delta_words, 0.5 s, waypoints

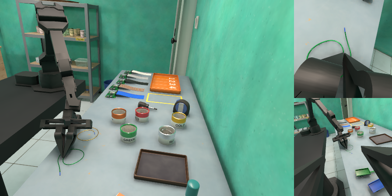R -303 186 158, 24 29 93, 97 -9 -22, 66. L -224 396 442, 8 73 -68, -99 0 -12, 1. Camera 407, 3 40 91, 100 -7 0

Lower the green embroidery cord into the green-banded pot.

R right 0 tipaway 0 L right 16 up 192 away 9 tipnear 1 ccw 3 close 1
